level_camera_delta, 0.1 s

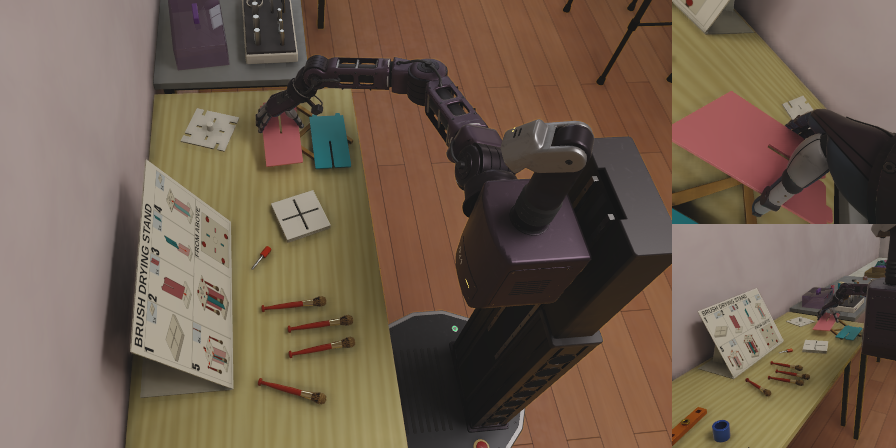R -82 1182 1044, 2 100 3, -99 2 -12, 81, tips 12 -14 102, 18 92 103, 3 92 104, -10 92 101, -23 85 87. Base. Camera 1240, 4 84 53, 100 -5 0

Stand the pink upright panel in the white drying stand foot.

R500485492502487499498t500507502i500495502m500499500r500499500l500500500 B500500500
